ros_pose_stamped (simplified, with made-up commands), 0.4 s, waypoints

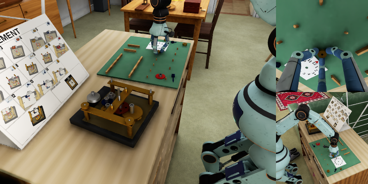R 447 -275 23, 0 1 -100, 92 40 0, 24, tips 0 -19 147, 18 10 147, -17 10 147. Base. Camera 238 686 500, 25 -75 -61, -95 -31 -1
pose: {position: {x: 0.4469, y: -0.2745, z: 0.0233}, orientation: {x: -0.546, y: -0.838, z: -0.003, w: 0.001}}
gripper: {position: 0.0238}
thumb: {thumb_x: 0.0000, thumb_y: -0.0190, thumb_z: 0.1470}
index: {index_x: 0.0181, index_y: 0.0103, index_z: 0.1467}
middle: {middle_x: -0.0173, middle_y: 0.0098, middle_z: 0.1470}
base: {forward: 0.0000, left: 0.0000, turn_left: 0.000}

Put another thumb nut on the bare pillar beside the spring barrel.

pose: {position: {x: 0.4469, y: -0.2744, z: 0.0299}, orientation: {x: -0.546, y: -0.838, z: -0.003, w: 0.002}}
gripper: {position: 0.0053}
thumb: {thumb_x: 0.0000, thumb_y: -0.0096, thumb_z: 0.1425}
index: {index_x: 0.0065, index_y: 0.0040, index_z: 0.1412}
middle: {middle_x: -0.0057, middle_y: 0.0026, middle_z: 0.1414}
base: {forward: 0.0000, left: -0.0002, turn_left: 0.000}
